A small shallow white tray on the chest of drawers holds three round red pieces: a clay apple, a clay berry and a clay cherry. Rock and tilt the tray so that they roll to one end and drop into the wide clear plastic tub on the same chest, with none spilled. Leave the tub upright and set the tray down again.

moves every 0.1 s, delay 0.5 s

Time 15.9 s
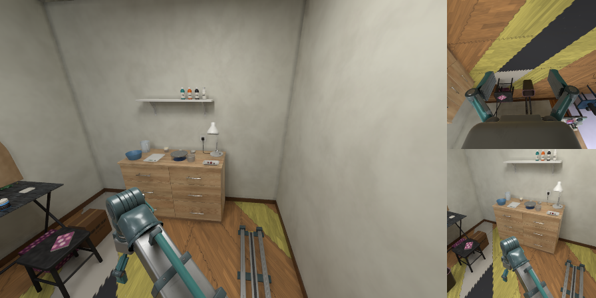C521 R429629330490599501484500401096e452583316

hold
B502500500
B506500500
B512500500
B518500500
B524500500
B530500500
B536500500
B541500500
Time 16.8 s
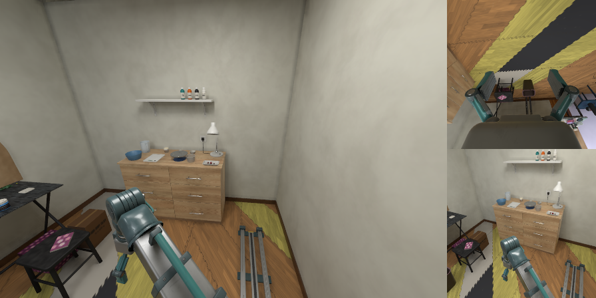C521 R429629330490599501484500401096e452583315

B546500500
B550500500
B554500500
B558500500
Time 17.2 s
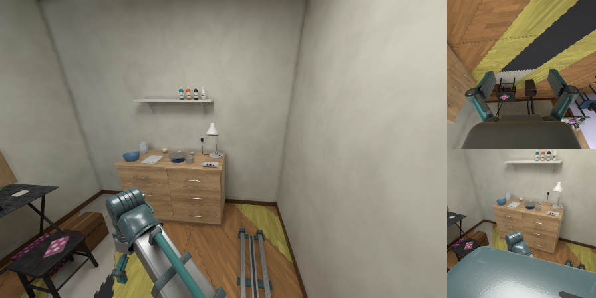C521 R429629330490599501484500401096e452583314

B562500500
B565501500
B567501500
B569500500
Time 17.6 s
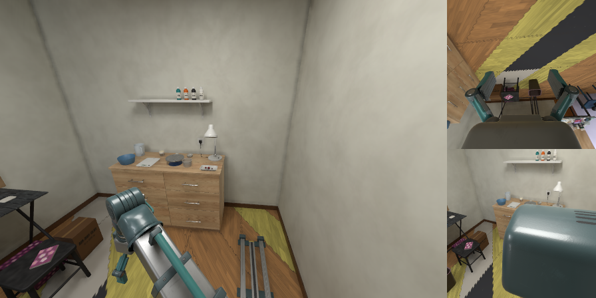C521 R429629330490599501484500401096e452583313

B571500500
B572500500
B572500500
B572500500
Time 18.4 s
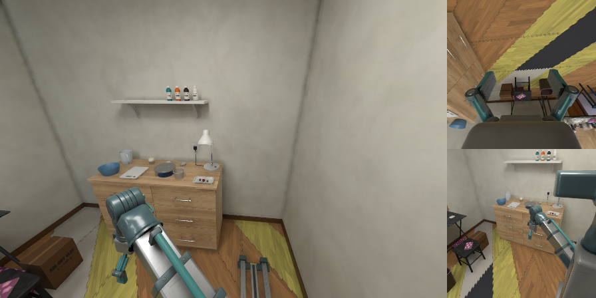C521 R429629330490599501484500401096e452583312

B565500500
B563500500
B559500500
B555501500
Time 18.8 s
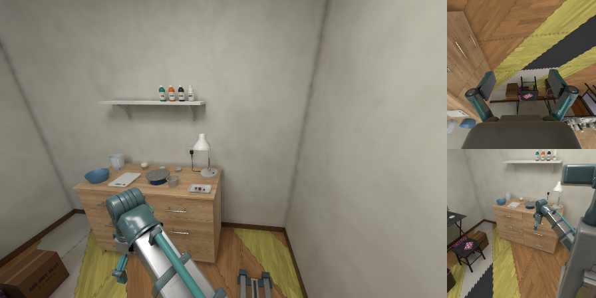C521 R429629330490599501484500401096e452583312

B550501500
B546499500
B541499500
B536501500
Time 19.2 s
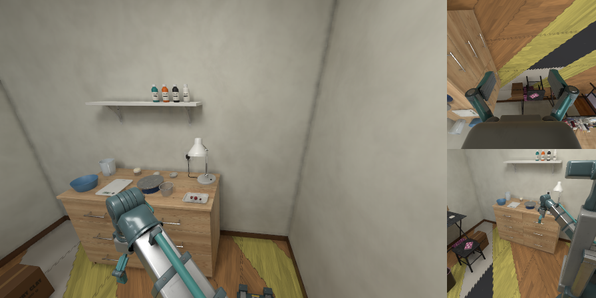C521 R429629330490599501484500401096e452583312

B531501500
B525500500
B519500500
B513500500
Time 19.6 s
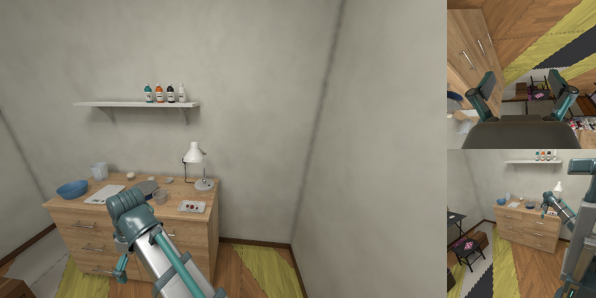C521 R429629330490599501484500401096e452583313

B508500500
hold
hold
hold
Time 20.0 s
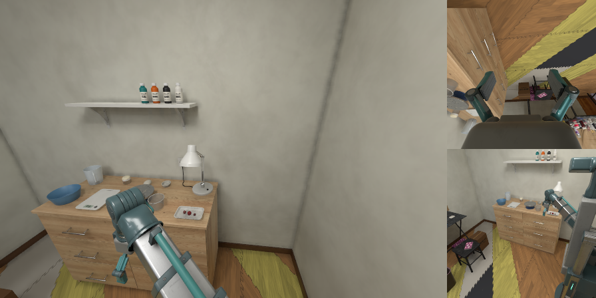C521 R429629330490599501484500401096e452583314

hold
hold
R501501503501497500500
R502503507501493500500
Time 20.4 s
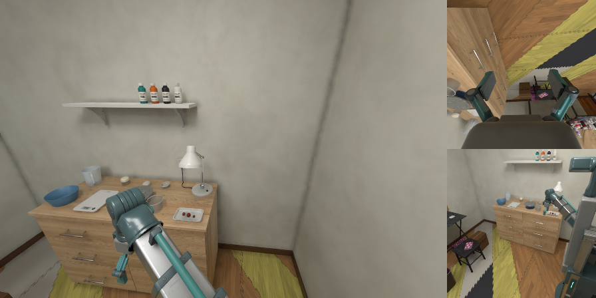C521 R429629330490599501484500401096e452583316

R505506514502485501500
R507508521504478501500
R510511529506469502500
R512513536508462502500
R514514541509457501500
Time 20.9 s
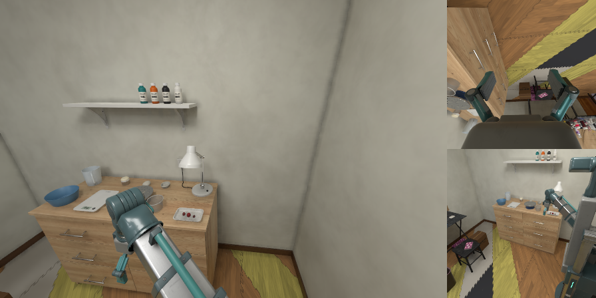C521 R429629330490599501485500401096e452583316

R515514543510455500494
R516514543511455500500
R516515544512454499484
R516514544512454499500
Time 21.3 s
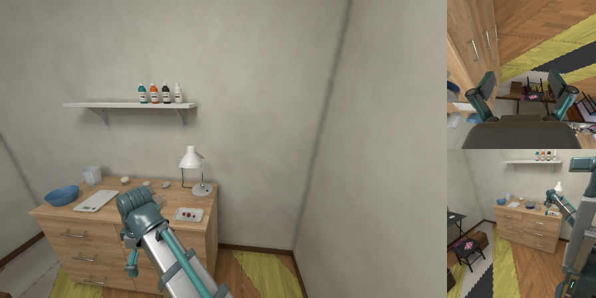C521 R431631337488599503509504400096e455585320

R516514544513454498479
R516514544513455497500
R516514544514455496480
R516514544514455495500
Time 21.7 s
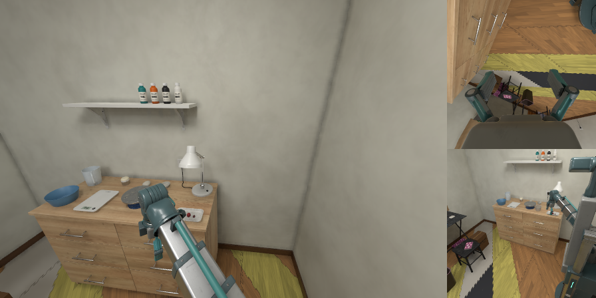C521 R436636351485599507557515419096e461590331

R516515544515455494479
R515515543515455493500
R515516543515456493482
R514517543515456492500
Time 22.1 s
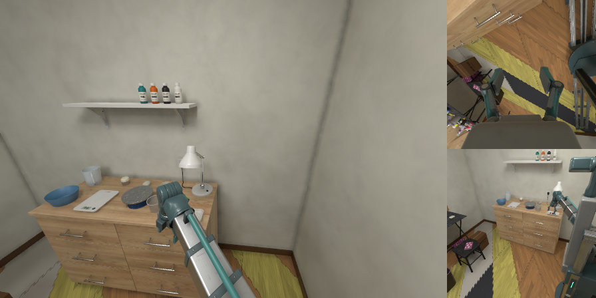C521 R442641366481597512590522463068e467594341

R514518542515456491489
R513519541516456490500
R512519541516456489500
R511520540516457488500
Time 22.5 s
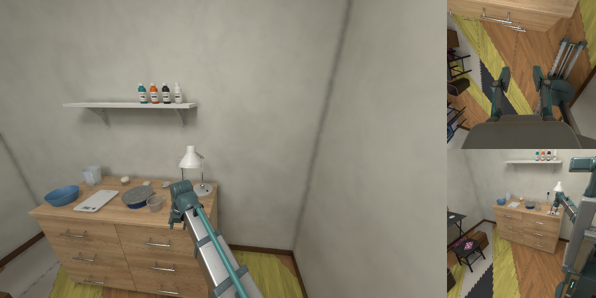C521 R447646382479596518597518518042e472599352

R510520538516459488500
R508519532514464489500
R507517526511470491500
R504512519508478493500
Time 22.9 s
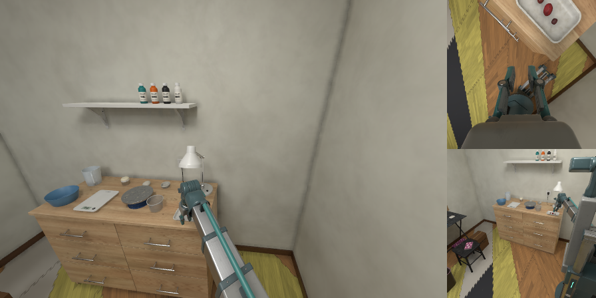C521 R452653396478595524575501566025e476605362

R503509513506486495500
R501504507504492497500
hold
hold
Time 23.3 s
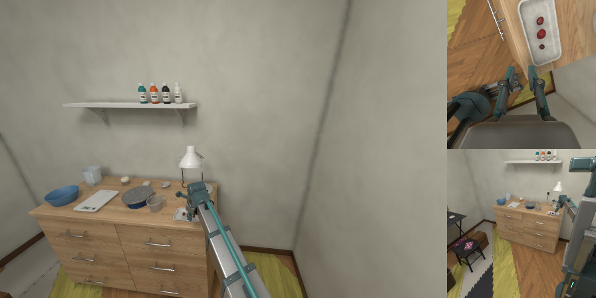C521 R455660409478593530534479592025e479612371

hold
hold
R500504501
R499509503
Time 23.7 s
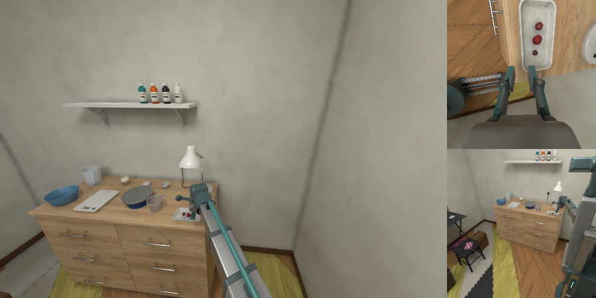C521 R457663415477592533512469594025e480615374

R498517507
R497523509499501500500
R495527511
R495528511
R494526510
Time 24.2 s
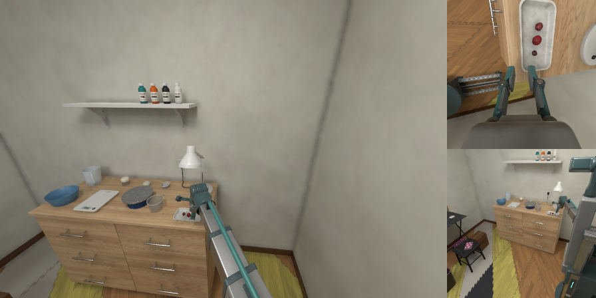C521 R457663415478592533511469594025e480615374

R495523508
R495520506
R496517505
R497512504
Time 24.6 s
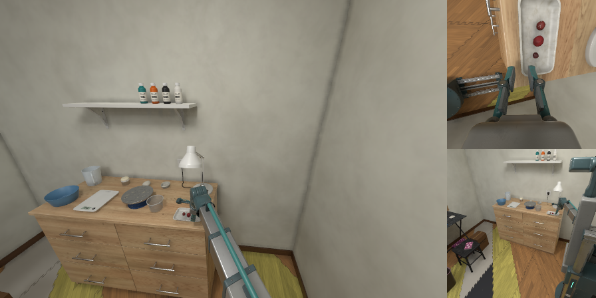C521 R456670418478592532512469595025e479621377

R498509503
hold
hold
hold
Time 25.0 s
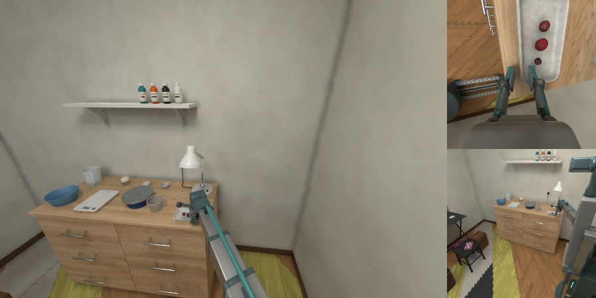C521 R454679421478592532512470595025e477628380

R500500500500500500475
hold
hold
hold
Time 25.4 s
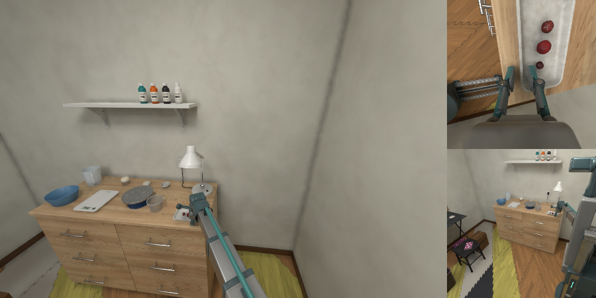C521 R453682422478592532512470595025e477631381

hold
hold
hold
hold
hold
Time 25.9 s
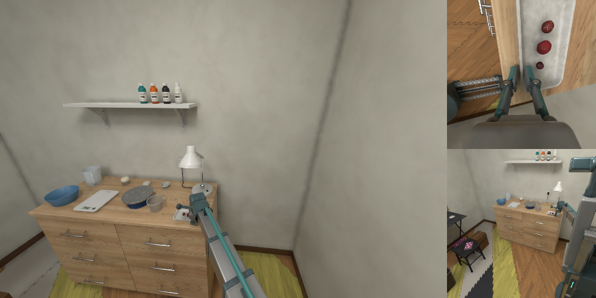C521 R453683422478592532512470595008e476631381

hold
R500497500
R500494500
R500488500
R499482500
R497475500
R495470500
R493467499
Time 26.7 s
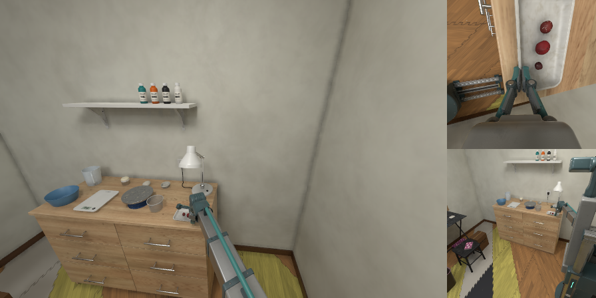C521 R453682422478592532512470595002e477631381

R491466499
R489468499
R489473499
R490480499
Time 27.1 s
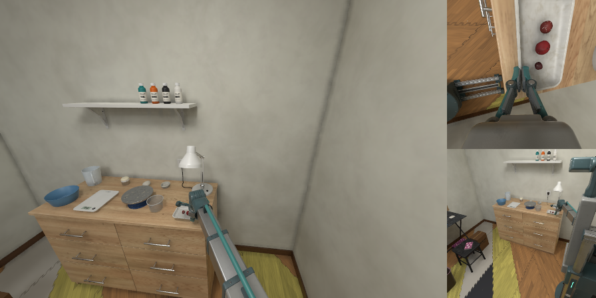C521 R453677422478592532512470595002e476627381

R493487499
R496493499
hold
R499499500
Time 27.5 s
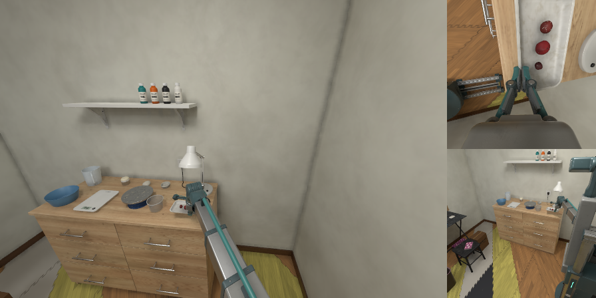C521 R450665422478592532512470595002e473617381

hold
hold
hold
R496499500
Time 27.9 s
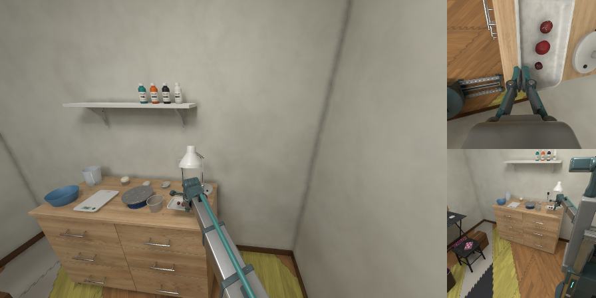C521 R447660421478592532512470595002e471612381

R491497500501501500500
R482495502501503500500
R473493504500506500500
R463492509500509500500
R456492514500511500500
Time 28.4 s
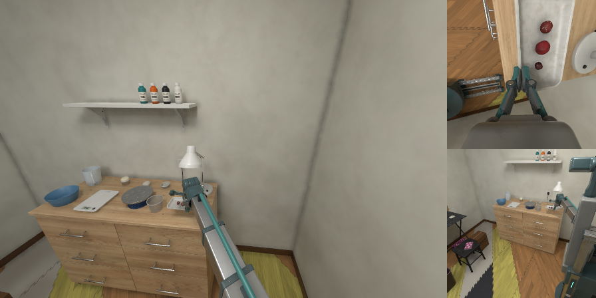C521 R447660421478592532512470595002e471612381

R454494521501512499500
R455496527501512497500
R462499529502511494500
R470501529502509491500
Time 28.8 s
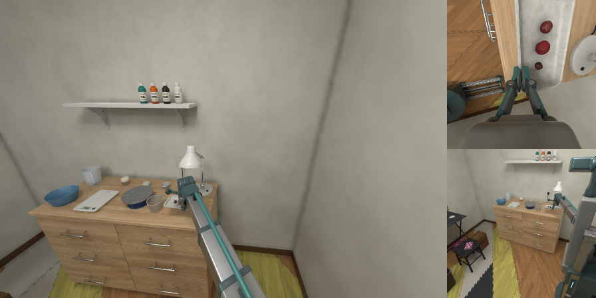C521 R440658422479592534516469594002e466611382

R479501526502506490500
R484501523502503489500
R489501518502502490500
R491501514502501490500
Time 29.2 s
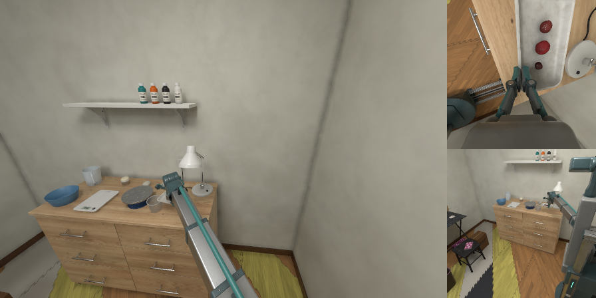C521 R425656430487592536528468591002e449608387

R494499508503501490500
R496498504503500489500
R498498501505500490500
R498499499506499491500
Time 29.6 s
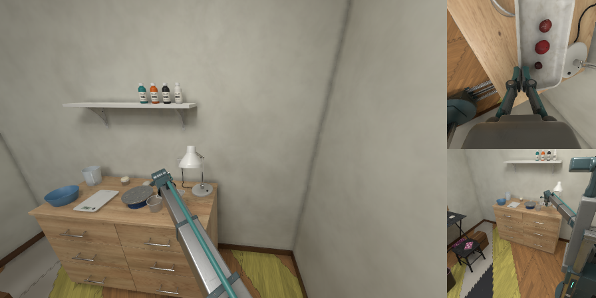C521 R417656439500592539530463588002e433608396

R498500498508499492500
R498499498507499492500
R498496499504500491500
R497493500500501491500
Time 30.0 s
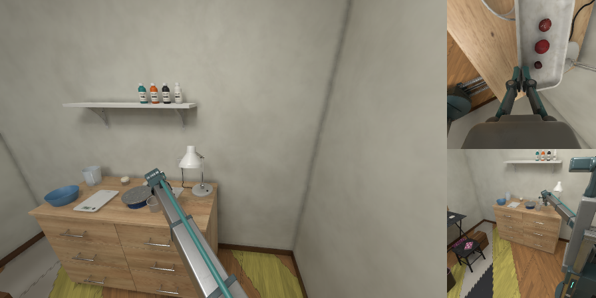C521 R415656441512590542526457586002e424609399

R496491500496502492500
R496491501493502493500
R496491502491502494500
R496491502490502494500
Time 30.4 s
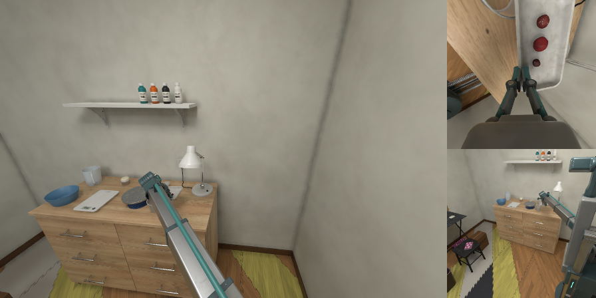C521 R415656441520585549520448583002e419611395

R496492502491502494500
R496493502493502494500
R497495501498501493500
R497497499503500493500
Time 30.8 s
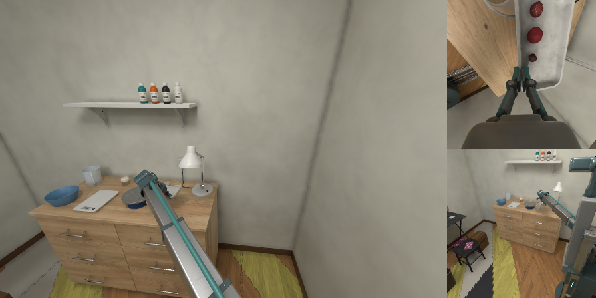C521 R413653441529585544517450585002e413609396

R498500497507498494500
R499501497509497496500
R499502498507498497500
R499501498505498498500
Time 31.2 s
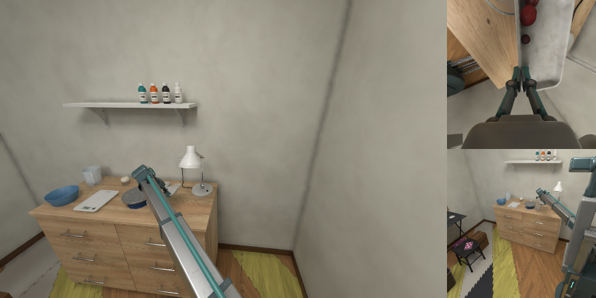C521 R412651442536586535516457589002e408606403

R499501499503499498500
hold
hold
hold
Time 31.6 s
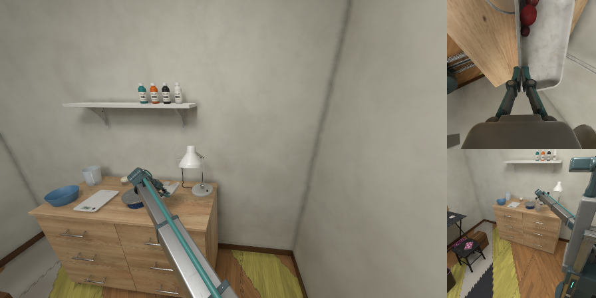C521 R411650441541581542511450586002e405608400

R499498500500500498500
R497497500501500495500
R494494499502499490500
R491493499503498485500
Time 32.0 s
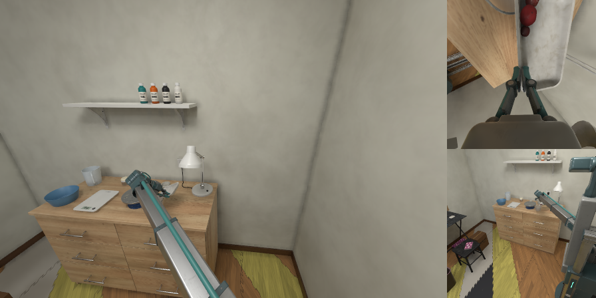C521 R411651441542578545509447584002e404610397

R489491499503497481500
R488491499503496480500
R488491499504495479500
R488492499504494479500
R488493499505493480500
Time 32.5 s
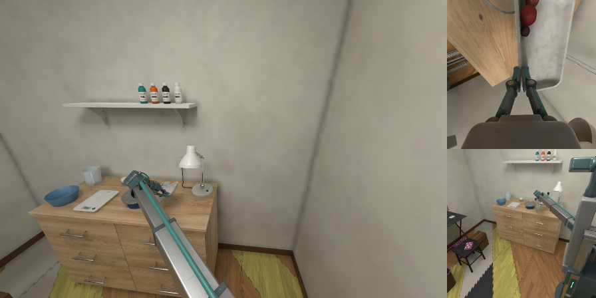C521 R410650441546576546506446584002e401610397

R488494500505493480500
R488495500506492481500
R488496499506493481500
R489497499506493482500
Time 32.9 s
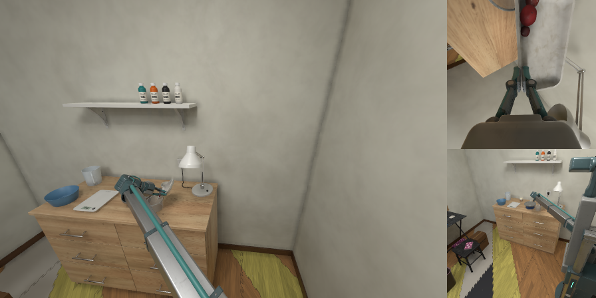C521 R407647441560562551489443582002e390615394

R490498499506494484500
R490499498505495485500
R490499498505496487500
R491499498505497488500
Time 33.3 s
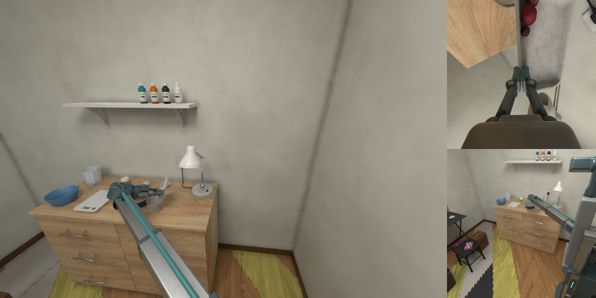C521 R402645440568543559469444577002e382622390

R492500498505497489500
R492501497504498490500
R492500496504498490500
R492501496504499490500
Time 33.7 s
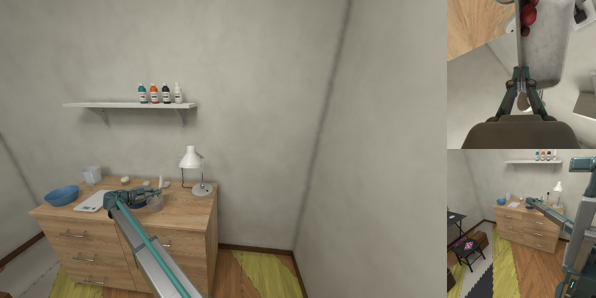C521 R399644440570525567452447570002e378631386

R491501496505499490500
R491501497504500490500
R492501497504500490500
R494501498503500492500
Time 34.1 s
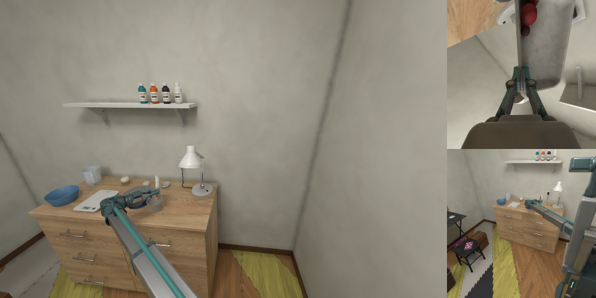C521 R396644439570511570443451565002e375637384

R496501498503500494500
hold
hold
R500500500500500500500
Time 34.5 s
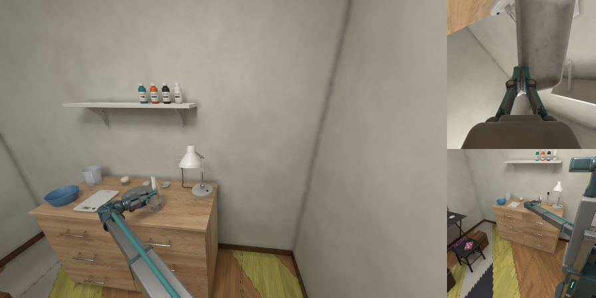C521 R393644438570499571436455562002e372644382

hold
hold
R502495500499500502500
R504489499498500505500
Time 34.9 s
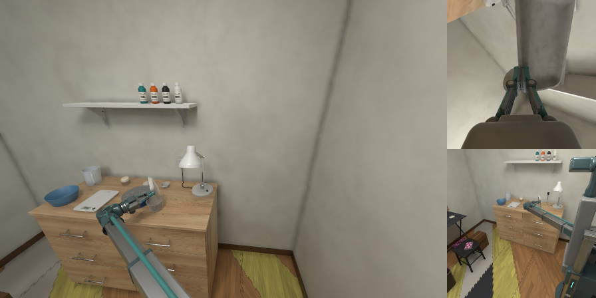C521 R391644437570492571433458561002e371648381

R512484497495500512500
R521483496492500519500
R531487494489500526500
R537493492487500530500
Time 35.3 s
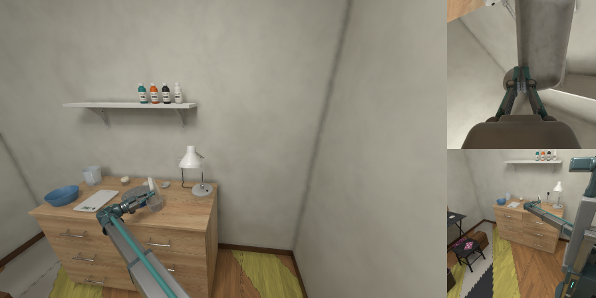C521 R391644437570492571433458561002e371648381

R540501490486500533500
R541507489486500534500
R542512490485500534500
R541516489485500534500
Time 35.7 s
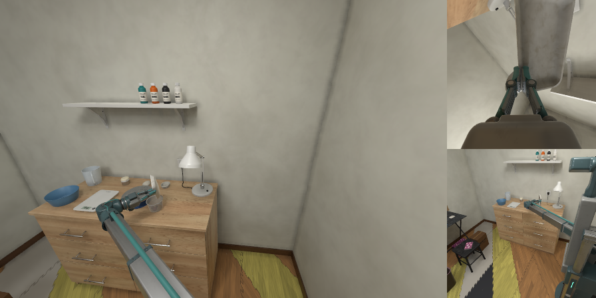C521 R394640437570503571438453563002e374638380

R541519489485500534500
R541522489486500533500
R540525489486500533500
R540528489486500533500
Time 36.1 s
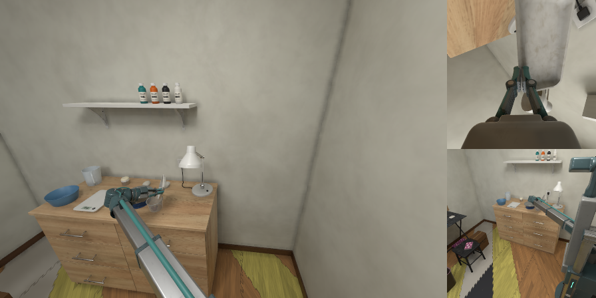C521 R408639434562540568457444571002e391619379

R540530489486500533500
R540533489486500532500
R539537489487500531500
R538541489488500529500
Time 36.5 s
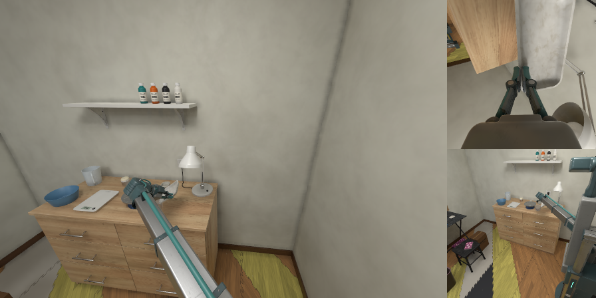C521 R422646430539571558480445581002e417609379

R536544490490500523500
R532545492493500516500
R524540495
R516534497
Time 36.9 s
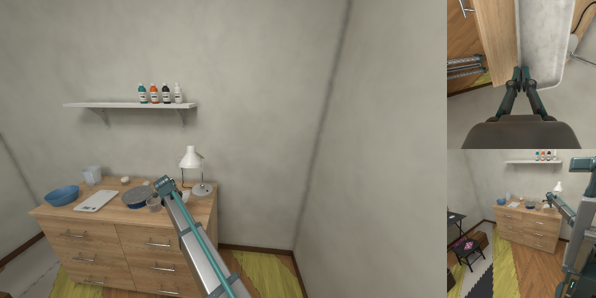C521 R436656426507589545500455589002e446610381

R508525498
R504519499500500500500
R501512500
R500508500
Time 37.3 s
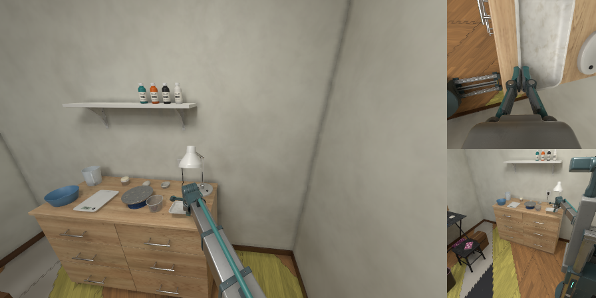C521 R449671423481592533511468594002e471621382

R500504500
hold
hold
R500502500500500500518
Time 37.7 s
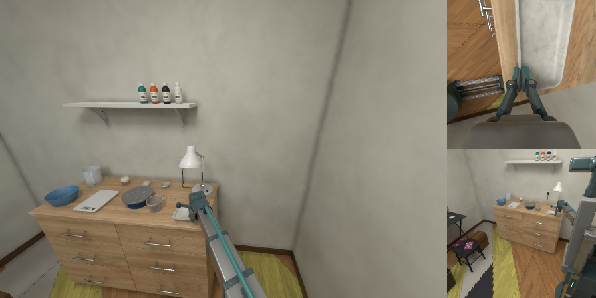C521 R453681422478592532512470595002e476630381

hold
hold
hold
R500500499
hold
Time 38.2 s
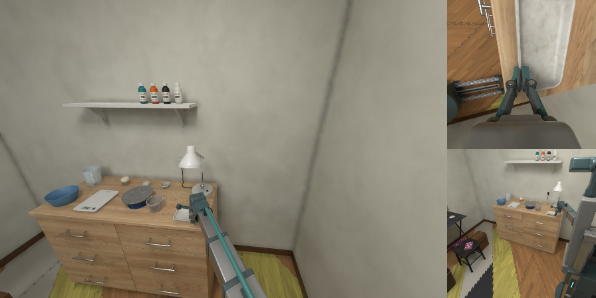C521 R453683422478592532512470594002e476632381

R500498499
R501495498
R503488495
R506481492
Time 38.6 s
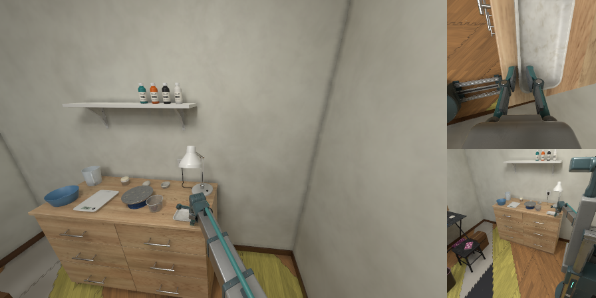C521 R453683422478592533512469594023e476632381

R509474487500500500515
R512469482
R514468477500500500540
R516470472500500500537
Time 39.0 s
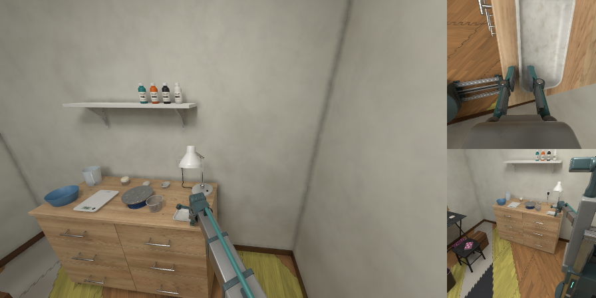C521 R453682422478592532512470595024e477631381

R517474470500500500534
R518479468
R516485471
R512491477
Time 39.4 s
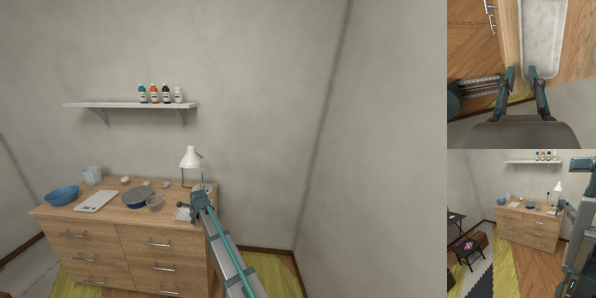C521 R456674418478592532512470594031e479624377

R507495486
R503498493
hold
hold
